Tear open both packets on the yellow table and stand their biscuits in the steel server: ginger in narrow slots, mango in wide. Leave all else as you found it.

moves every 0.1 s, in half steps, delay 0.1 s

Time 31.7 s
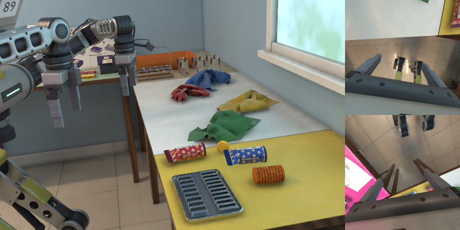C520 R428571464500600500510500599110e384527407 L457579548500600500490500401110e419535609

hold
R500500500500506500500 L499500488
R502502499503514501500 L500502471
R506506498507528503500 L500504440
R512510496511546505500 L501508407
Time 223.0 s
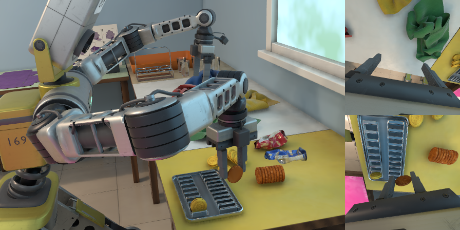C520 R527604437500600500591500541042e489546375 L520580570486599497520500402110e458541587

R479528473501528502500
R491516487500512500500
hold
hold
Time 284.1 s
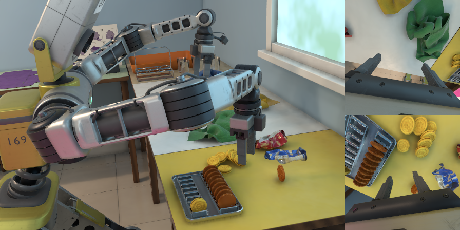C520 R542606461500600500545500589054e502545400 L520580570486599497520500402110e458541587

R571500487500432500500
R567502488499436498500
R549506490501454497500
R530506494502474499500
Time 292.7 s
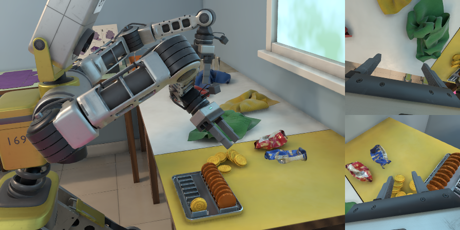C520 R536605481561566456448492415049e499533440 L520580570486599497520500402110e458541587

R512516511506526488500
R507510507503512493500
R502504503
hold
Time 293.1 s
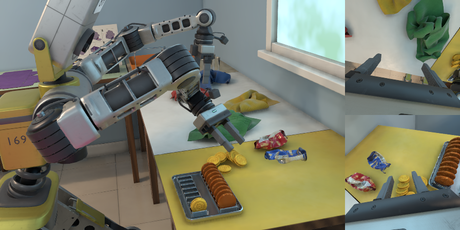C520 R538608483558563448433500425049e499539448 L520580570486599497520500402110e458541587

hold
hold
R505512497500504500500
R510524493499506498500
R513534491498506497500
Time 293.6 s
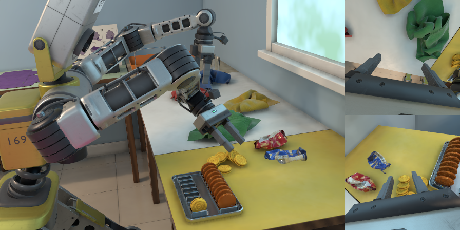C520 R538608482558563448433500426049e499540448 L520580570486599497520500402110e458541587

R513536491498504497500
R509532492
R505522494
R502512496
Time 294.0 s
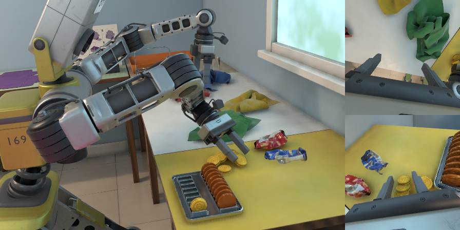C520 R541616481557561445431500428049e500545450 L520580570486599497520500402110e458541587

R502504499
hold
R500498500500500500485
hold
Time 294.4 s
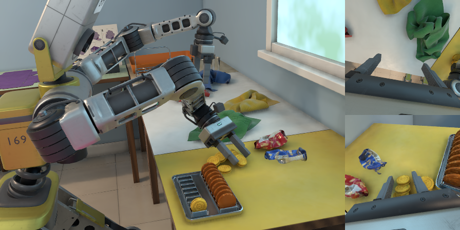C520 R541617480557561445431500428049e500546449 L520580570486599497520500402110e458541587

R500500500
R500500500500500500497
hold
hold
R498488501
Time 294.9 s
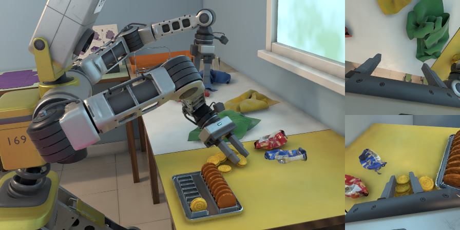C520 R541617480557561445431500428036e500546449 L520580570486599497520500402110e458541587

R497474502500498500500
R492452498498492504500
R487438492494480509500
R482438481490464517500
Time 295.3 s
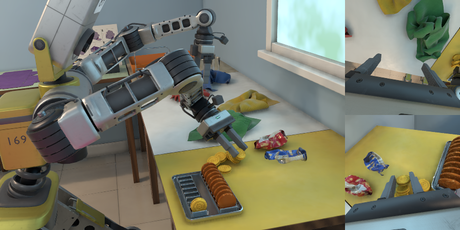C520 R540610480558562447434498425036e500542448 L520580570486599497520500402110e458541587

R477452470487450524500e491432424
R475472464485442527500e491444414
R473488465486440529500e492460411
R475500467486438529500
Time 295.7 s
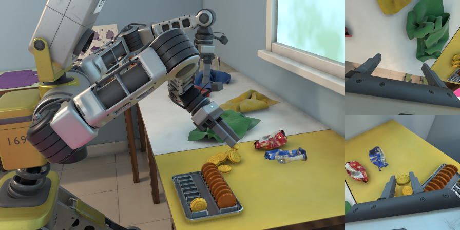C520 R535601474564568464468481407036e498529433 L520580570486599497520500402110e458541587

R473504465485438527500
R472504466483440529500
R471504464484440530500
R471504464486438529500
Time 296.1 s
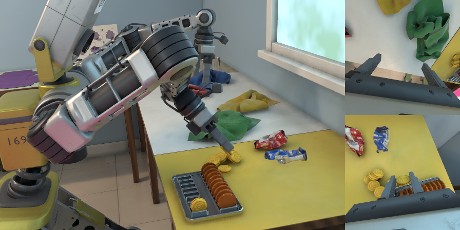C520 R529602466560578485517469406036e496525413 L520580570486599497520500402110e458541587

R469504463485438527500e475502411
R468504464483440529500e472506420
R468504464483440529500e472514424
R467504462484438530500e472520427
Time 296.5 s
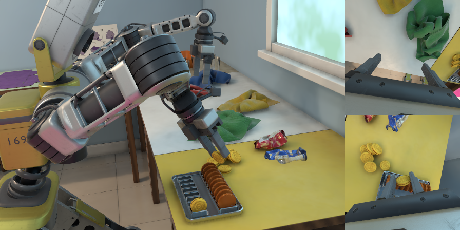C520 R522602459546589500562468428036e491525394 L520580570486599497520500402110e458541587

R467502459486438529500e473522436
R467504459485438527500
R467504459483438529500
R464502459483438529500
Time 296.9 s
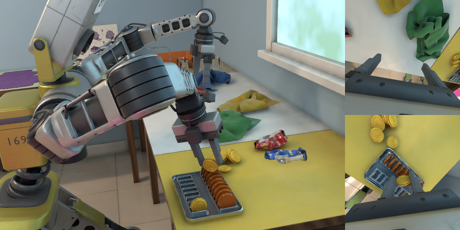C520 R515603450525597506592478467036e486530380 L520580570486599497520500402110e458541587

R465504456485440527500
R463520450488446525500
R464534447489456520500
R469536456492472513500
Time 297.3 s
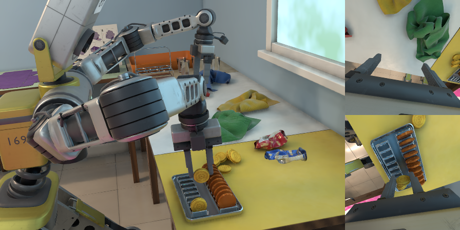C520 R508606440504600503600495508036e483536373 L520580570486599497520500402110e458541587

R480530470496486505500e488514482
R490516485
R498504497498500501500
hold
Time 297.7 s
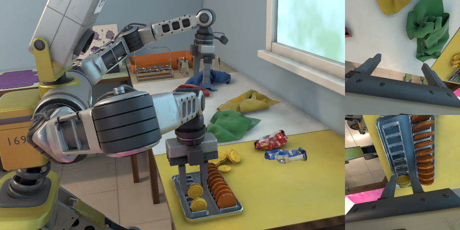C520 R504611435500600500598499518036e480540368 L520580570486599497520500402110e458541587

hold
hold
R501504497500498500500
R501510494
R501516494
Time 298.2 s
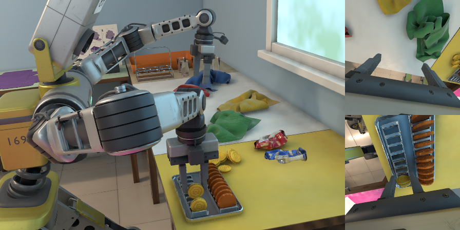C520 R504611434500600499598500518036e480540369 L520580570486599497520500402110e458541587

R501518497e503512498
R499520498e506520498
R500520500e507520500
R500516500e506514501
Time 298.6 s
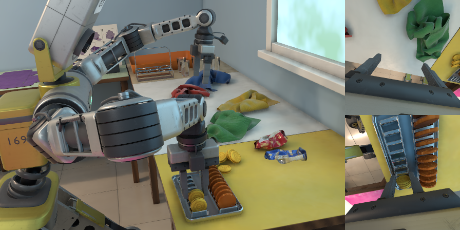C520 R504615434500600499598500519036e481542368 L520580570486599497520500402110e458541587

R500510500499500498512
R500504500
hold
hold
